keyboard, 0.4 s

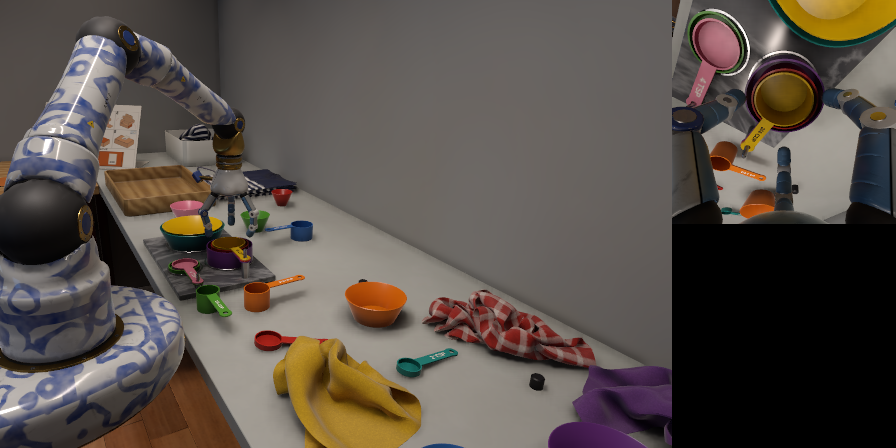R -240 397 1095, -1 100 0, 78 1 62, 91, tips 0 -53 146, 46 26 147, -46 27 146. Base. Camera 503, 1 33 95, 100 -4 0

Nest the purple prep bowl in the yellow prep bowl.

> d56 r13 s56 k3 e4 l2 x33 thumb 0 17 0 index -13 -8 0 middle 12 -8 0
